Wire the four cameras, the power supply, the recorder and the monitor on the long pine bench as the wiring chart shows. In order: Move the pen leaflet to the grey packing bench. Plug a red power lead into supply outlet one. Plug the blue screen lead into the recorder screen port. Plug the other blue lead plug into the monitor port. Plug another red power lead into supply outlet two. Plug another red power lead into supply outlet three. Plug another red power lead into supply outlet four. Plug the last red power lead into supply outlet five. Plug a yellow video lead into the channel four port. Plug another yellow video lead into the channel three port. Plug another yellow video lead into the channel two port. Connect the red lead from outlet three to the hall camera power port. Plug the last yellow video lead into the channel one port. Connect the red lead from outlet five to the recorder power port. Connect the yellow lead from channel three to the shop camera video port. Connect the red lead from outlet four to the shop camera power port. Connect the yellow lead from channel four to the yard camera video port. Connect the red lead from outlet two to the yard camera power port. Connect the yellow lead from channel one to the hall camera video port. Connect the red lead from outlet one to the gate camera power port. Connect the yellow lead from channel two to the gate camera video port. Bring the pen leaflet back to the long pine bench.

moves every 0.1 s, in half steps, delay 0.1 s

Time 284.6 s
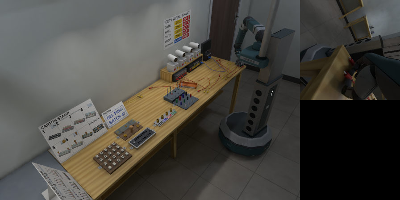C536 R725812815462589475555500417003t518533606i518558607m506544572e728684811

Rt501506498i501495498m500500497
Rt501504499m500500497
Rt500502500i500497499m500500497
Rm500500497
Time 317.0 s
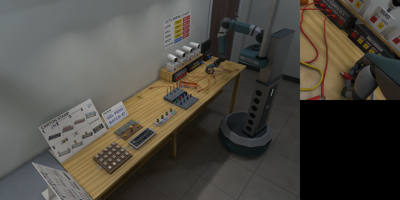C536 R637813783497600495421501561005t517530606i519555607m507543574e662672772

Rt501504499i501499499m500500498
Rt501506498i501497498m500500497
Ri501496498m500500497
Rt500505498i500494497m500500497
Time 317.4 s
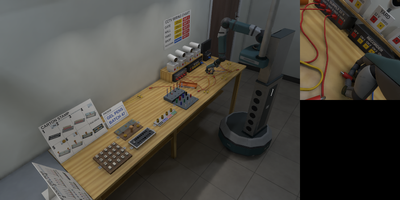C536 R638813783497600495421501561002t518532606i519555607m507543573e662672772

Ri501493497m500500497
Ri501494497m500500497
Rt500503498m500500497
Rt501507496i502490494m500500497
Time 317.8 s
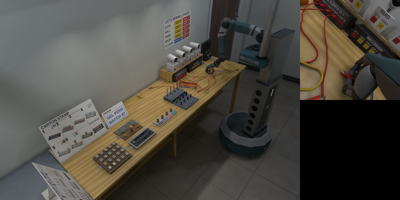C536 R638813783497600495421501561001t518534606i519555608m507543569e662672772

Rt501512493i503485491m500500497
R498492500t501513493i502484490m500500497
R498474498498502502500t501514493i501484490
R491456495492510503500m500501498
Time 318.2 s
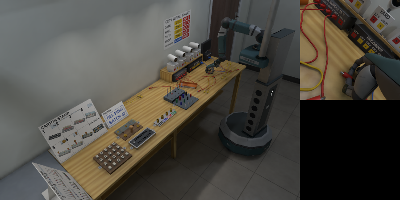C536 R637812783497600495421501561000t518534606i519555608m507543565e663670772

R477444489481522506500
R463448486471534509500
R456462481465542510500
R450474478463548510500
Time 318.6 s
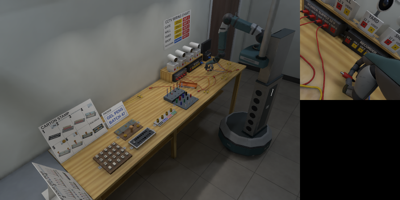C536 R633802780491598483431506572000t517534606i519555608m507544563e664661768

R448484478463550510500
R448492478463550508500
R450498476465550506500
R448502476465550506500
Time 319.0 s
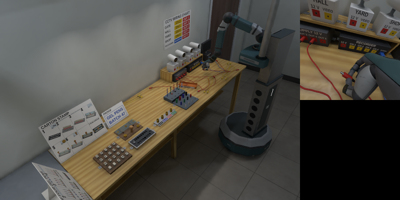C536 R621798775475589463460526588000t517534606i519555608m507544563e662658763

R448504476465552504500
R446504478468554502500
R446506480470554502500
R444508481470554501500
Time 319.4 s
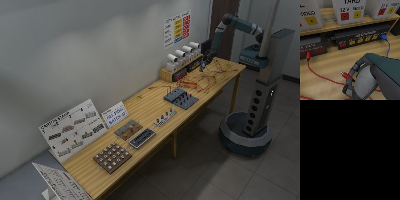C536 R609798769456577455495548588000t517534606i519555608m507544563e659660757

R442510481472554499500
R439514487474554499500
R436518493476554499500
R436520501480548498500
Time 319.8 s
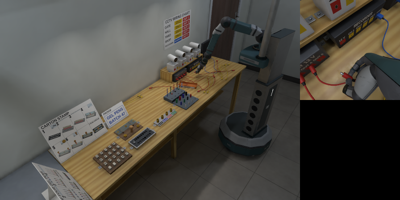C536 R596800765438568461528565570000t517534606i519555608m507544563e655665752

R438524511484538498500
R450524516490526499500
R466520518496514500500
R482512514498506500500
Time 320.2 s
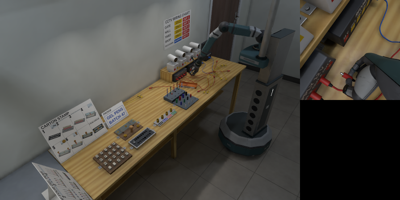C536 R581806767429565473548572550000t517534606i519555608m507544563e651677751

hold
hold
hold
Rt503513493i503483489m500501499
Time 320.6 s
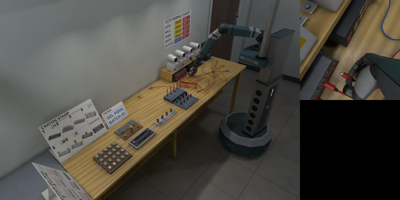C536 R580807769429565474549572549000t517534606i519555608m507544563e651678751

hold
R493502505
R486504513500502500500
R484506514
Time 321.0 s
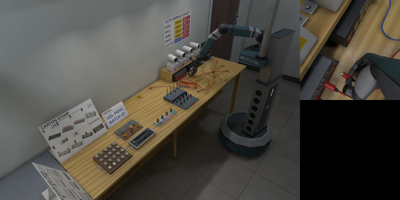C536 R579807769429565474549572549001t517534606i519554608m507545563e651680751

R484502512
R489500511
R491500511500502500500
hold
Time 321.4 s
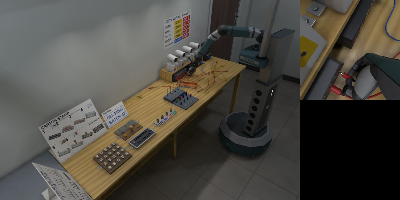C536 R576808772429566474549572549001t517534606i519554608m507545562e651682752

R498498504
hold
hold
R500496502t503512494i503485489
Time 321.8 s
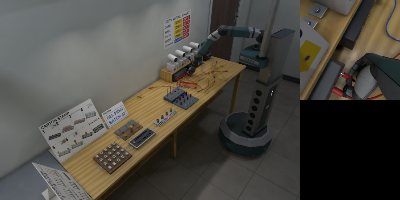C536 R576808772429566475549572548000t517534606i519554609m507545562e651683752

R502490504t503510495i502487491
R502488504t503508496i502488492
R502488504t503507497i502490493
Rt502506497
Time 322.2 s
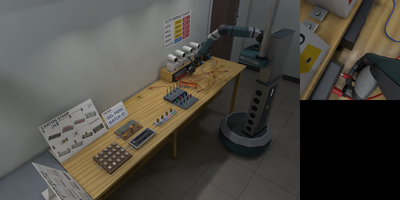C536 R576806773429566475549572548001t517534607i519554609m507545562e651681753

Ri501491494
Rt501505497
hold
R498498504t501506497i502490494m500500501
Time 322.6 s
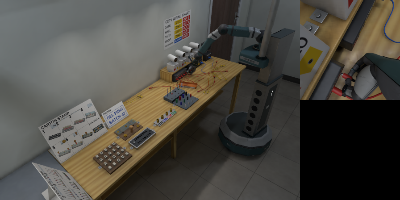C536 R576806773429566475549572548001t518534607i519555608m507545562e651680753

R493498505500502502500t502512494i504485490m500499501
R491498509t502515491i504482487
R489496509
R489496509t503516491i504482487
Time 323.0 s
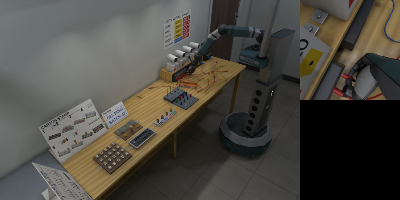C536 R576806774429565475550572548000t517534606i519554608m507545563e651681753

R489494509m500501499
R489494509
R489494509
R489492509
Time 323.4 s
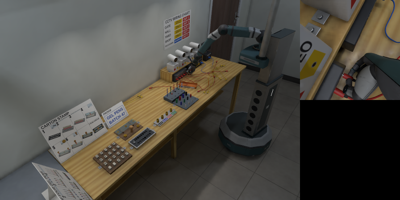C536 R575806774429566475550572548001t516534606i519554608m507545563e651682753

R487492509
hold
hold
hold
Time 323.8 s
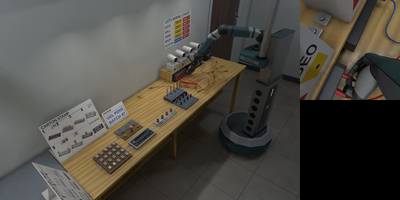C536 R575806775429566475550572548001t516534606i519554608m507545563e651682753

hold
R496496504
R498496500
R498496498
R500496498
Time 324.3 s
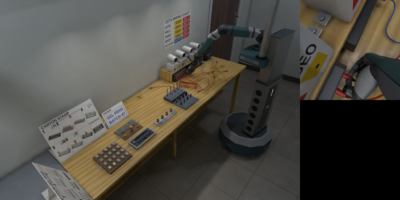C536 R575806774428565475550572548001t517534606i519554608m507545563e651681753

hold
hold
R500500500
hold
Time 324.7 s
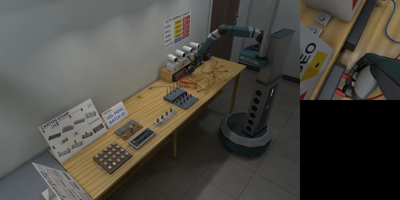C536 R575806774428565475550573548001t518534606i519554608m507545563e651681753

hold
hold
Rt502510496i503488493
Rt500502499i500498499
Rt500498500i500501500
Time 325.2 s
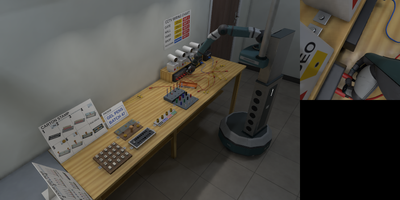C536 R575806774428565475549573548001t518534606i519554608m507545563e651681753

Rt500496501i500503500
Rt499492500i499509499m500499502
R502500500t499491500i499512498m500499505
Rt500496500i499511499m500499506
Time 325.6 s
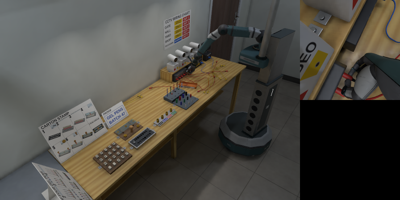C536 R574805774428565475549573548007t518530607i518559608m507545563e651681753

Rt500500499i499504500m500500506
Ri500499500m500500506
Ri500498500m500499505
R506496499t500501500
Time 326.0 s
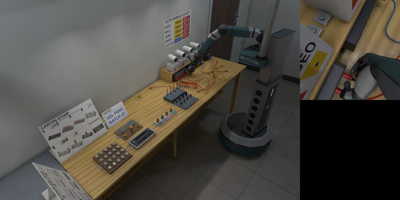C536 R575806774428565475549573548015t517526606i517567608m507544571e651681753

R518484498
R539472494m500500501
R562460483502494500500
R582460483506486501500
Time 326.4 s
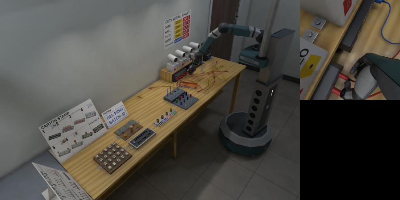C536 R579802774428565476549572548013t517527606i517567607m507543574e652676753

R590472506512474501500
R589484529516466500500
R586492540520464498500
R586494542522462499500
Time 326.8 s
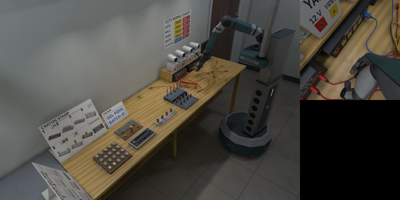C536 R598796774433567469539568562013t517527606i517567607m507543574e658662756

R587494544523464497500
R587494548525466497500
R587496548525466495500
R585496548525466493500
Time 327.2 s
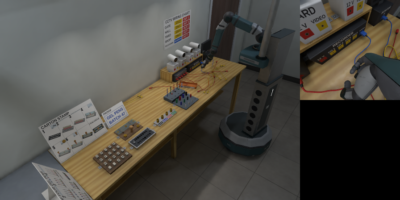C536 R617795784443574464520555581013t517527606i517567607m507543574e665657766

R585496550527466491500
R585496550527468491500
R585496550527468489500
R585496550526470485500
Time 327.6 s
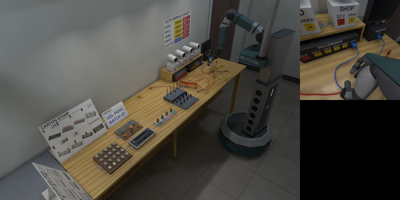C536 R636794795456584467500537593013t517527606i517567607m507543574e673654775

R585496550526470485500
R585498550528470483500
R585498550526470481500
R585496550527472479500
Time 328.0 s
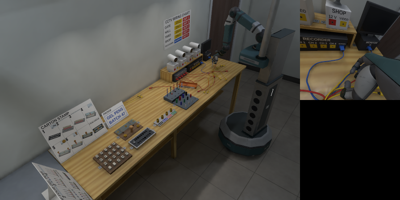C536 R654794806473593477481519596013t517527606i517567607m507543574e683653784

R585496550525472477500
R581498548525474477500
R574498543523476478500
R560498535516480480500
